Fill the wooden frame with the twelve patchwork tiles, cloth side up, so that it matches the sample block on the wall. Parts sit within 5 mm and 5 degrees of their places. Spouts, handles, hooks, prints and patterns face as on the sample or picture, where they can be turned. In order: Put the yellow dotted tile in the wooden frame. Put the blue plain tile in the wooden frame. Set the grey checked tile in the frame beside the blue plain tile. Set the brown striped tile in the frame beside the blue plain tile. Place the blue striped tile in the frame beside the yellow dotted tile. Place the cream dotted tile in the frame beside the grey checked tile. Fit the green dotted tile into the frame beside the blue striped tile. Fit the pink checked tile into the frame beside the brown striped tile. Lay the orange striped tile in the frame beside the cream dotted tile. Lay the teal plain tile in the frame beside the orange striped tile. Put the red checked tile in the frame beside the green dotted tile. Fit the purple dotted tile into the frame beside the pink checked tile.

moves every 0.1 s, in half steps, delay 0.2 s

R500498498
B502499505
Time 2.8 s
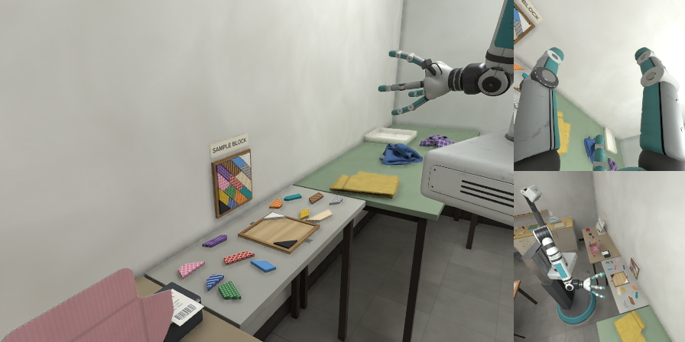C519 R605526514437507577576487563158t500410647i585472647m553573647r447573647l415472647e631432419

B508496518
B515493534
B522491549
B526489559
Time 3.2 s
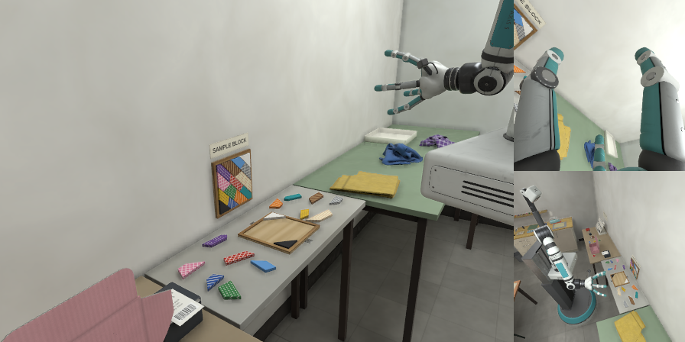C519 R597526516433507574573487567158t500410647i585472647m553573647r447573647l415472647e628432423

B529488565
B529488565
R500500500 B527488561
B522490551
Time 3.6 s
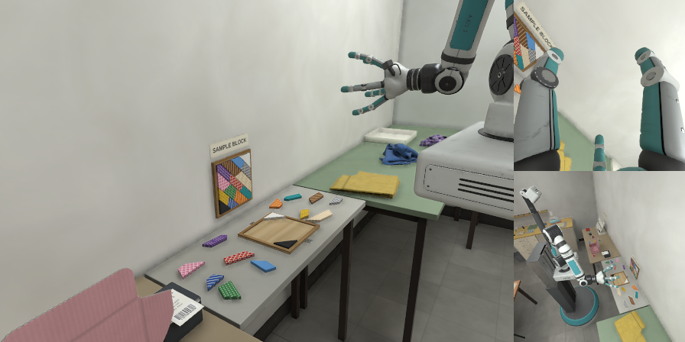C519 R572526520421507562560487579158t500410647i585472647m553573647r447573647l415472647e620432432

B516493538
B509496522
hold
hold
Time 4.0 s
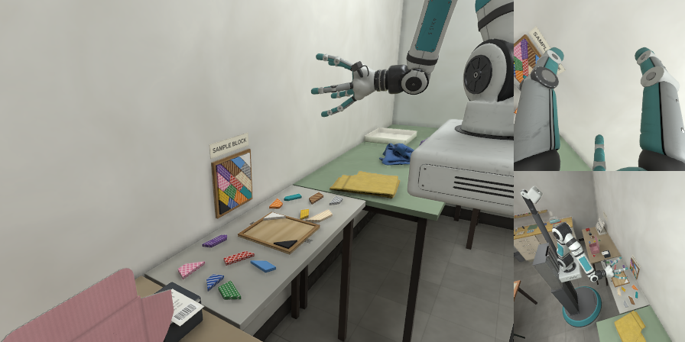C519 R549526520413507549548487587158t500410647i585472647m553573647r447573647l415472647e608432441

hold
hold
hold
Ri501500499l499500499
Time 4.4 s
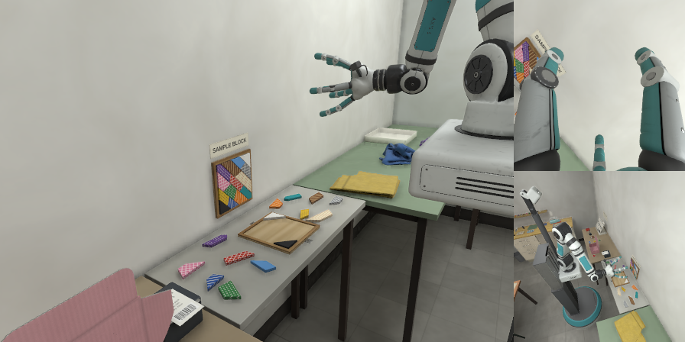C519 R550526520413507549548487587158t500410647i585472647m553573647r447573647l415472647e608432441

Ri508498496l492498496
Ri516495491l484495491
Ri520493489l480493489
Ri518494488l482494488
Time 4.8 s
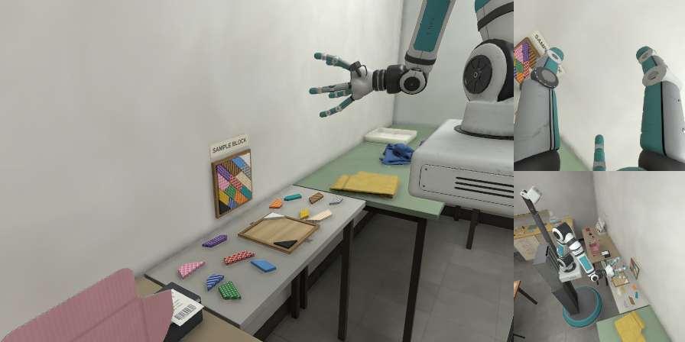C519 R550526520413507549548487587158t500410647i592470643m553573647r447573647l408470643e608432441

Ri513496490l487496490
Ri505498495l495498495
hold
Ri504499496l496499496
R500500498t500503500i505499495m498498500r502497500l495499495
R499500496500498498500t500507500m496495500r504495500
R490504488499492496500t500509500m495492500r505493500
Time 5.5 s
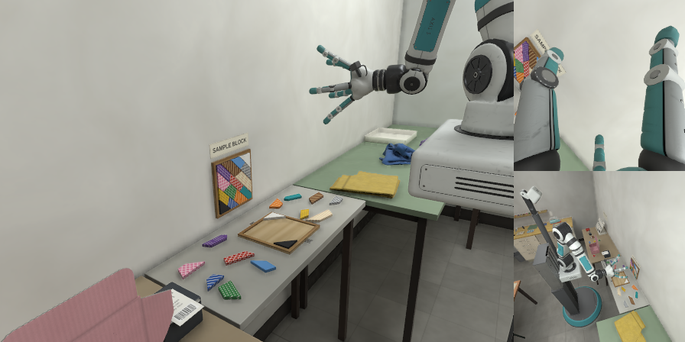C519 R550526520413507549548487587158t500410647i608465634m553573647r447573647l392465634e608432441

R478512476498484489500t500510500m494491500r506492500
R466524461497474481500t500509500m494491500r506491500
R457536446497464471500t500507500m494492500r506491500
R455546433499456461500t500505500m494491500r506491500
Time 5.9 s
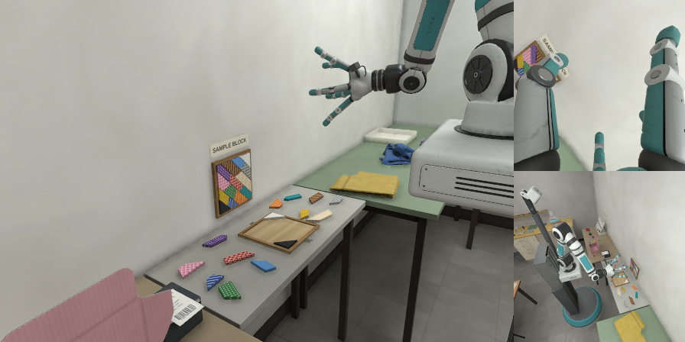C519 R546528516410513541540486591141t500421647i608465633m546563647r454564647l392465633e607432440

R464554429502450454500t500505500m493491500r506491500
R479558433507450448500t500506500m493491500r507491500
R496556444513452448500t500507500m493491500r507491500
R509552459520454447500t500508500m494491500r507491500
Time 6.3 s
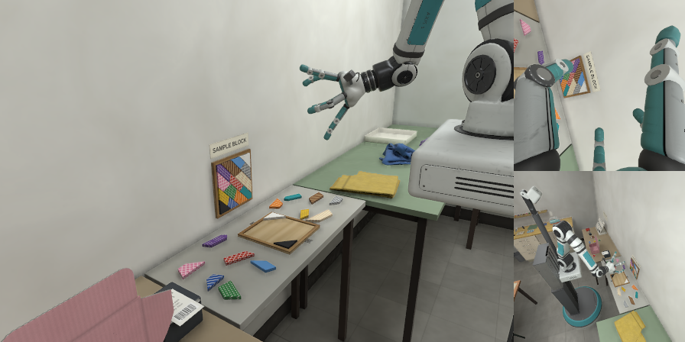C519 R537540501410541510501479598119t500429647i608465633m539553647r461553647l392465633e605431437

R520546479526456448500t500508500m493491500r507491500
R525536498531460449500t500509500m493491500r507491500
R527524517537462452500t500509500m493490500r507491500
R524510535543462455500t500508500m493490500r507490500
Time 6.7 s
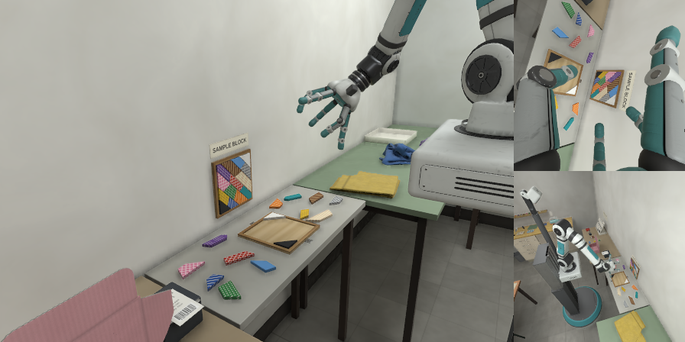C519 R540553493433574493459471586095t500439647i608465633m531542647r469542647l392465633e602430433

R518496550548464458500t500509500m493490500r507490500
R507482562553464465500t500510500m493490500r507490500
R494466570554464469500t500511500m496495500r504494500
R481452572554466473500t500511499m496495499r504495499
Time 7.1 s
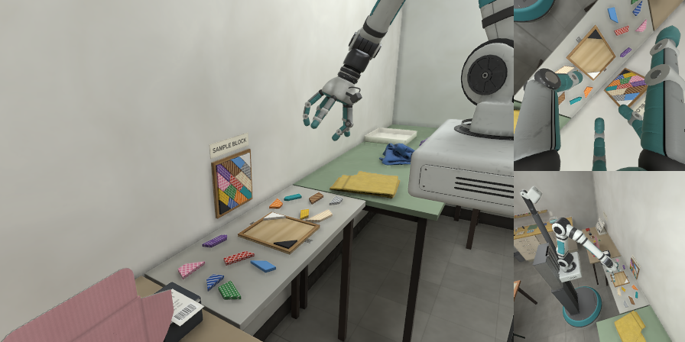C519 R545555501458591504430465563072t500448647i608465633m524532647r476533647l392465633e601429430

R470444566552468481500t500511499m497496499r503496499
R469446551545472488500t500511500
R473454536532478491500t500502499i504498496m498497499r502497499l496498496
R480468523521486496500t500511495i502499498m493490495r507490495l498499498
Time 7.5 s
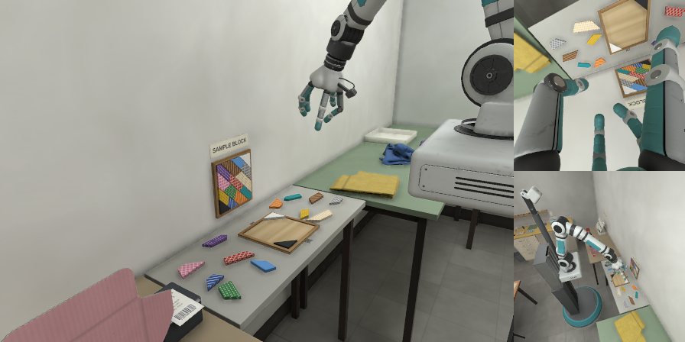C519 R540544519472589535410463522050t500463646i608465633m518525646r482525646l392465633e600428425

R490482512513492498500t500502500i504498496m500500501r500500501l496498496
R497492504
R502498500t500499503
Rt500507497i502499498m497495497r504495497l498499498
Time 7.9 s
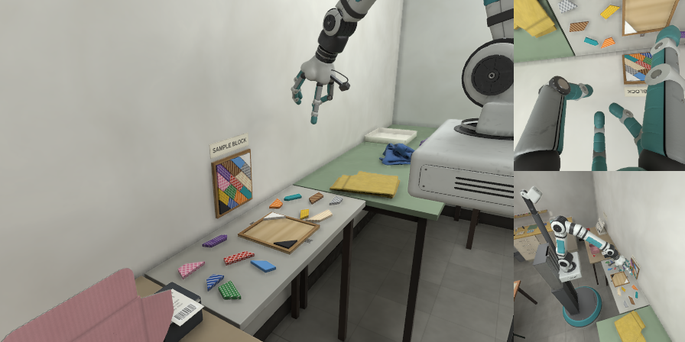C519 R536538523471585545407464508037t500471645i609465633m515520645r485520645l391465633e600428425

Rt500501500i504499496m501501500r499501500l496499496
hold
Rt500497502
hold
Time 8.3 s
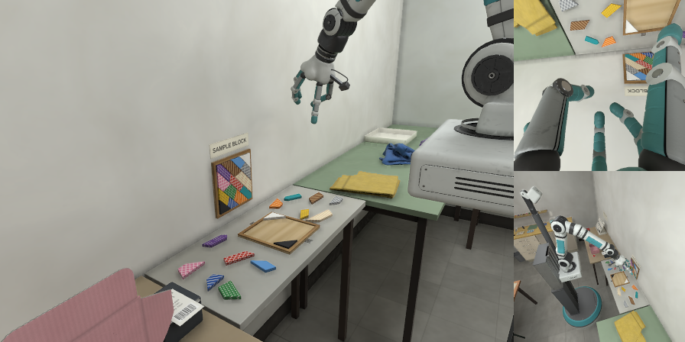C519 R536538523471585545407464508037t500473645i610464632m516521646r485521646l390464632e600428425

R504498499
hold
hold
hold
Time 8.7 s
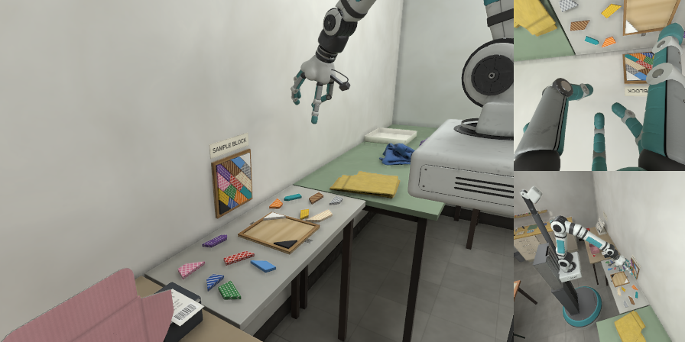C519 R536538523471585545407464508043t500471647i610464632m517524647r483524647l390464632e600428424

hold
R502504500e500506498
R502514498e500516498
R502524498e500526498
R502530500e500534498
R502538500e500540500
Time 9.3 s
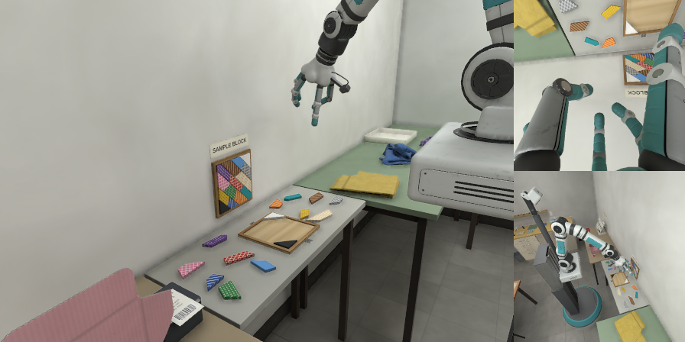C519 R536541523471585545407464508043t500471647i610464632m517524647r483524647l390464632e600431424

R502544500e500542502
R502552498e497542506
R502546498e497540504
R500538500e500538500
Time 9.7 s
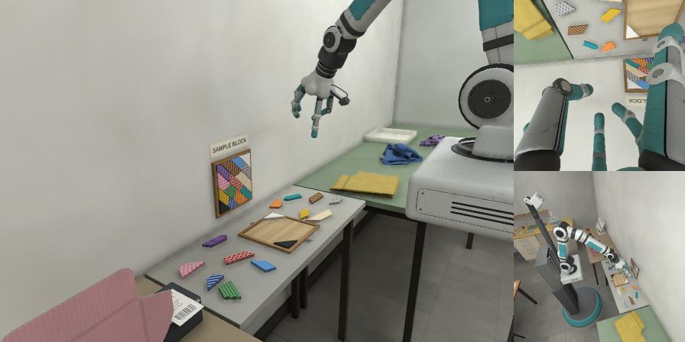C519 R536552523471585545407464508043t500471647i610464632m517524647r483524647l390464632e600440425

R500536500e500540498
R502538500e500542498
R502538500e500542498
R502540500e500542500
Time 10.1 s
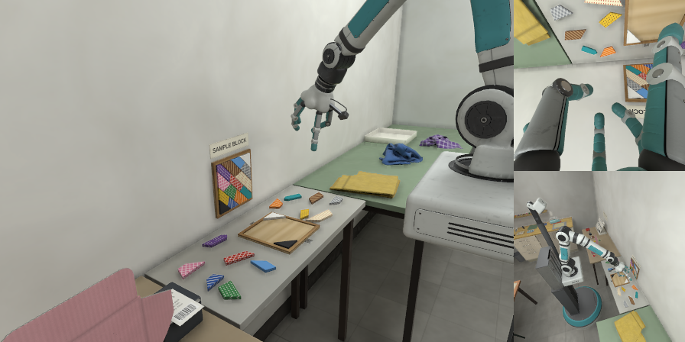C519 R536561523471585545407464508043t500471647i610464632m517524647r483524647l390464632e600450425

R502542498e500542500
R502540498e500540498
R502540500e500540500
R502538500e500540500
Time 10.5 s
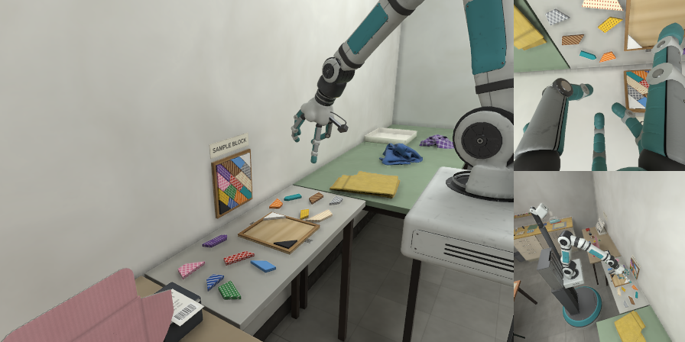C519 R536570523471585545407464508043t500471647i610464632m517524647r483524647l390464632e600459425

R502536500e502540498
R502538498e500540498
R502540498e500540500
R502538500e500540500
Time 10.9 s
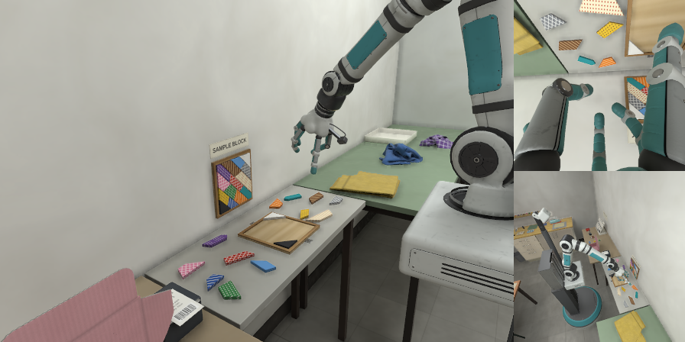C519 R536578523471585545407464508043t500471647i610464632m517524647r483524647l390464632e600466425

R502538500e500540500
R502538500e500540500
R500538498e500540500
R500538498e500540498
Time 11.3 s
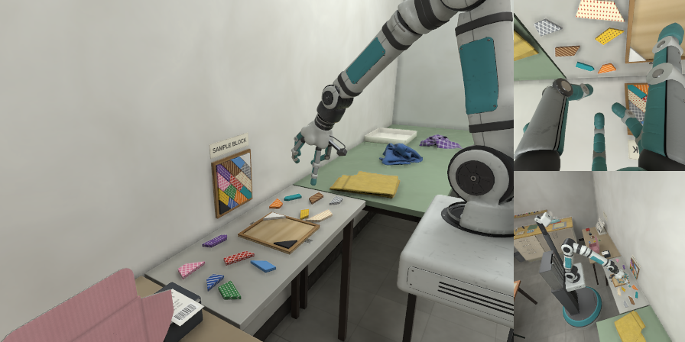C519 R536588523471585545407464508043t500471647i610464632m517524647r483524647l390464632e600477425

R502538500e500540498
R502540500e500540500
R502540500e500540500
R502538500e500540498
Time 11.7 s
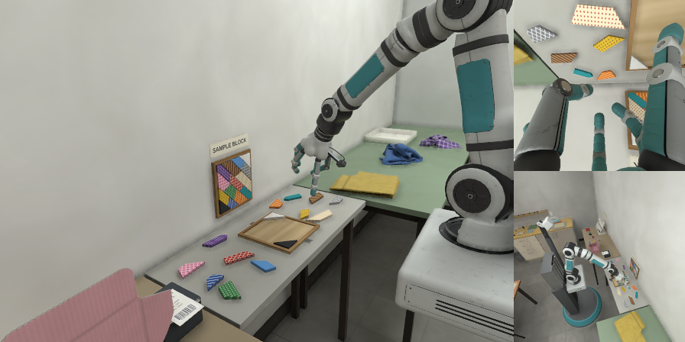C519 R536597523471585545407464508043t500471647i610464632m517524647r483524647l390464632e600486425

R502534500e503540496
R502530498e503540494
R500524498e503534494
R500516500e503522496
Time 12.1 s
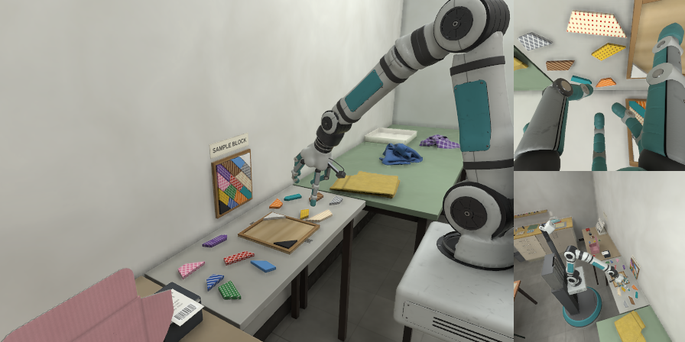C519 R536605523471585545407464508043t500471647i610464632m517524647r483524647l390464632e600495425

R502506500
hold
hold
hold
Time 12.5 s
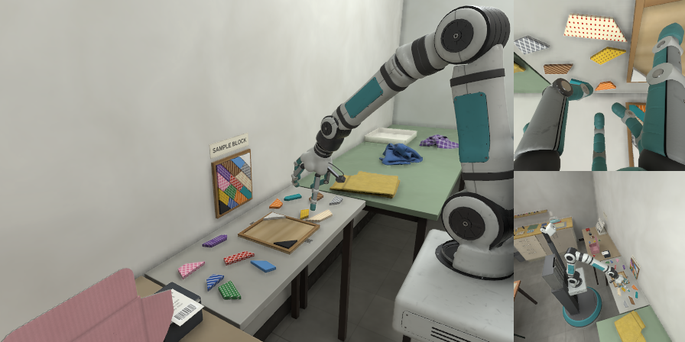C519 R536607523471585545407464508043t500471647i610464632m517524647r483524647l390464632e601498424

hold
R500502500
R500506500498500498500
R500516500493500495500
R500524498485498491500
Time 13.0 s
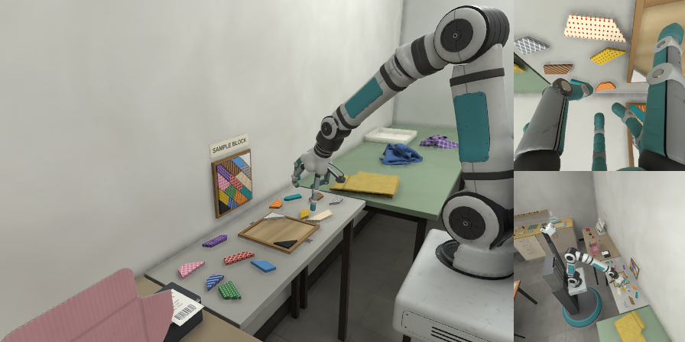C519 R536608523472585544407465508043t500471647i610464632m517524647r483524647l390464632e600498425

R500530500480498486500
R498534500477500484500
R498536500473500483500
R498536500473498481500
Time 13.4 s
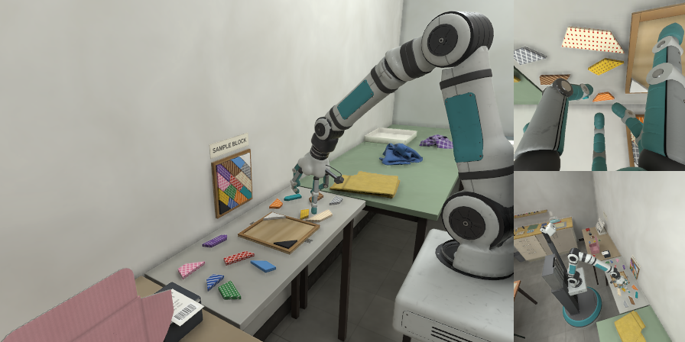C519 R536615523480593532404475512043t500471647i610464632m517524647r483524647l390464632e595500432

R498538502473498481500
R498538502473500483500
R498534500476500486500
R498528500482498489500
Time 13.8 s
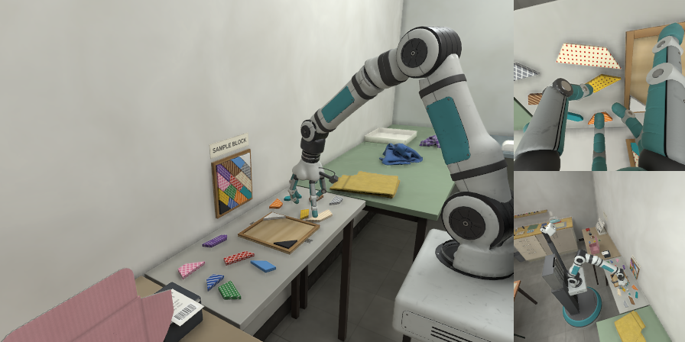C519 R536624523493599511401492515043t500471647i610464632m517524647r483524647l390464632e587507444

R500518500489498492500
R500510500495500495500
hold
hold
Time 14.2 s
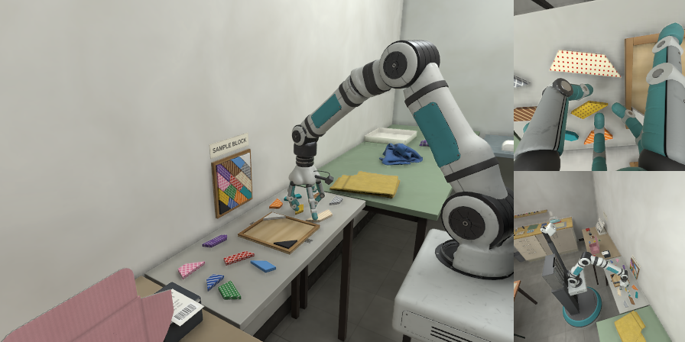C519 R535628522500600501401500515043t500471647i610464632m517524647r483524647l390464632e583511450

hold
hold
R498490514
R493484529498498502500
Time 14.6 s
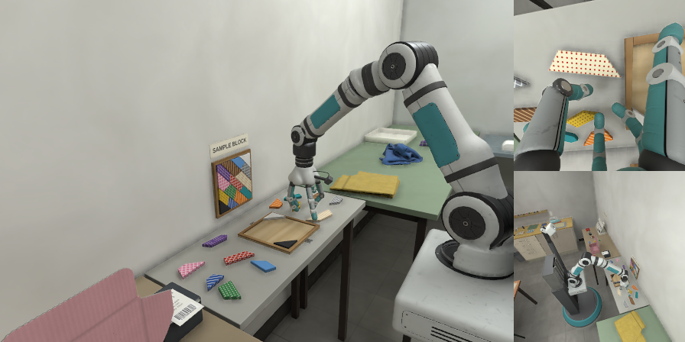C519 R535629522500600501401500515043t500471647i610464632m517524647r483524647l390464632e583511450

R488488547
R484496554500496500500
R485504548500496500500
R489510537500498502500
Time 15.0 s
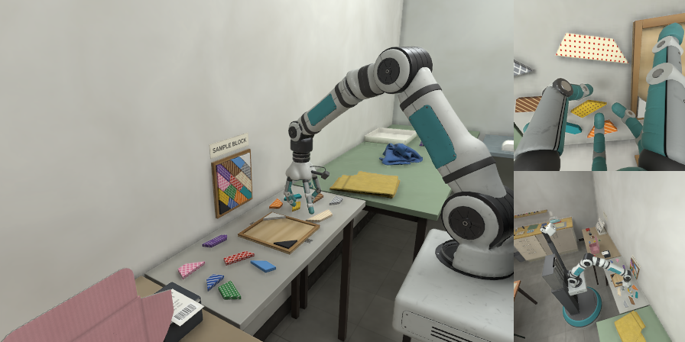C519 R533627532500600500401500513043t500471647i610464632m517524647r483524647l390464632e581516456

R495506519
hold
hold
hold
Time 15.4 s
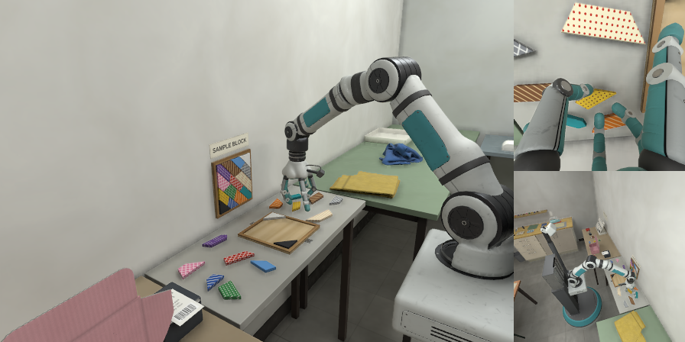C519 R531628537499600499401499512043t500471647i610464632m517524647r483524647l390464632e579519460

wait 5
R499504506
R498512512500502500500
R498522512500504500500
R498524512500504500500
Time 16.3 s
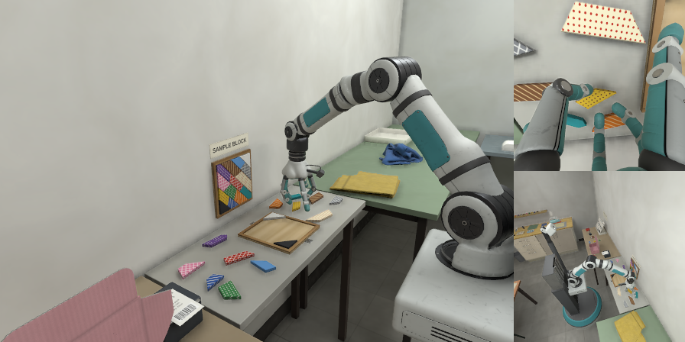C519 R531628537499600499401499512043t500471647i610464632m517524647r483524647l390464632e579520460

R501520508
R502516500
hold
hold
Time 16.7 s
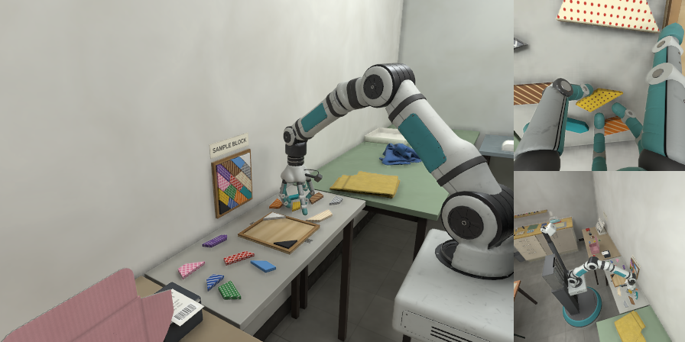C519 R530634540499600499401499514043t500471647i610464632m517524647r483524647l390464632e577523463

hold
Rt500502500i503499497m499499500r501499500l498499498
Rt500505500m497496500r503496500
hold
Rt500505500m497496500r503496500
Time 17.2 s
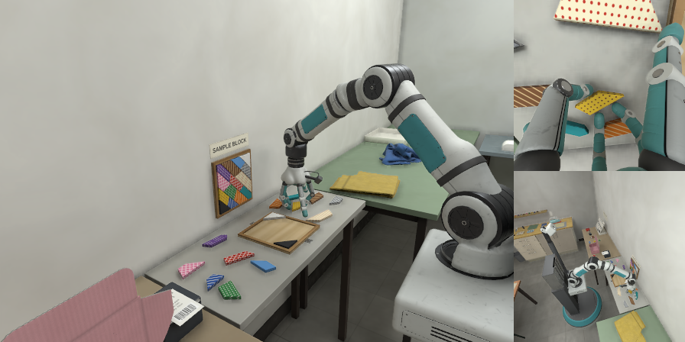C519 R530635540499600499401499514040t500472647i610464631m517523647r483523647l390464631e577523463

Rt500505500m497496500r503496500
Rt500505500m497496500r503496500
Rt500500499m499499500r503496500
R500500500t500503498i501500499m498497498r502498498l499500499
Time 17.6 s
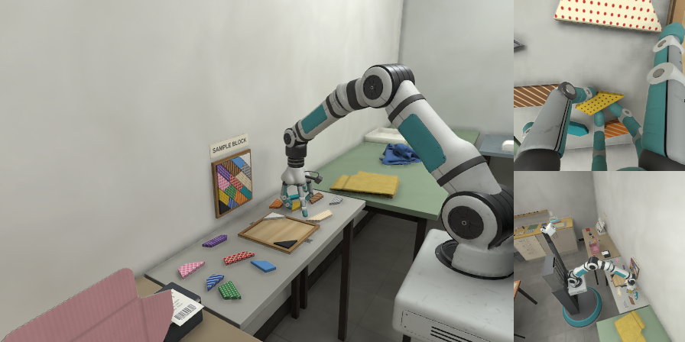C519 R530634540499600499401499514031t500477647i611464631m514519647r486519647l389464631e577523463

R500498500i499500500l500501500
R502488498t500505498i499501501r501498498l501501501
R502474498t500504499i499500501r501498499l501500501
R501460496506502503500
